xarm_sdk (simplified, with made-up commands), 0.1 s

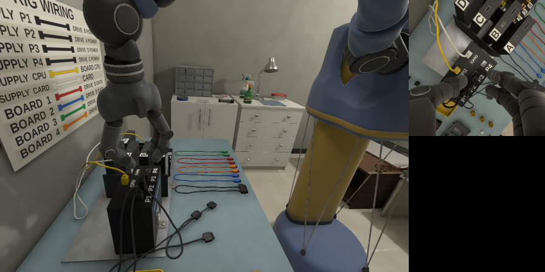R 420 -1004 1010, -18 4 -98, -60 79 14, 33, tips 0 -29 176, 15 27 178, -15 27 178. Base. Camera 787 -901 1231, -91 9 -41, 7 100 7
arm.set_servo_cartesian([419.5, -1004.4, 1010.2, 171.8, -7.1, -141.8])
arm.set_gripper_position(184)
arm.move_thumb(0.0, -28.5, 176.3)
arm.move_index(15.2, 27.1, 178.0)
arm.move_middle(-15.2, 26.9, 178.0)
base.move(0.0, 0.0, 0.0)

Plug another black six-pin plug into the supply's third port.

arm.set_servo_cartesian([419.7, -1003.9, 1005.4, 171.8, -7.0, -141.8])
arm.set_gripper_position(186)
arm.move_thumb(0.0, -28.9, 176.7)
arm.move_index(15.2, 26.9, 178.2)
arm.move_middle(-15.2, 26.9, 178.2)
base.move(0.0, 0.1, 0.0)
